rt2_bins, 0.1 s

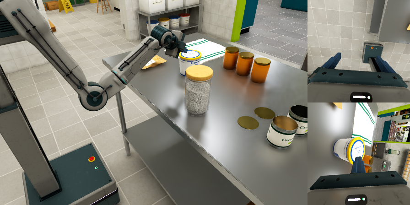R 707 -311 1051, 79 23 -56, 53 20 82, 0. L 451 378 1252, 0 0 -100, 0 -100 0, 110. Camera 65 -1079 1459, 41 70 -58, 84 -54 -5

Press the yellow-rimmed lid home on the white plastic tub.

0 135 130 128 117 150 129 255 128 128 128 128 128 128 0
